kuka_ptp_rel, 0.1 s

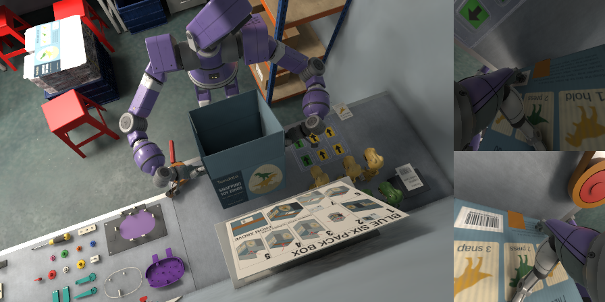R joints 75 45 -55 80 116 -83 112, 489 -100 982, -14 99 -2, -19 -5 -98, 96, tips 16 -37 106, 21 129 107, 4 132 108, -13 131 104. L joints 44 58 -23 98 112 -79 120, 446 193 983, 14 -99 -2, 20 1 98, 96, tips 16 37 105, 21 -130 107, 4 -131 108, -12 -130 104. Torso joints 462. Base. Camera 836 5 2097, -35 -1 -94, 17 98 -8

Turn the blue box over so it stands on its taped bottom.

R: PTP_REL {A1 0.86, A2 -1.94, A3 -0.93, A4 -4.06, A5 1.08, A6 -3.27, A7 1.46}
L: PTP_REL {A1 1.59, A2 -1.24, A3 -1.43, A4 -2.76, A5 0.94, A6 -2.67, A7 1.97}
L: SET_thumb({thumb_x -1.3, thumb_y 0.0, thumb_z 0.4})
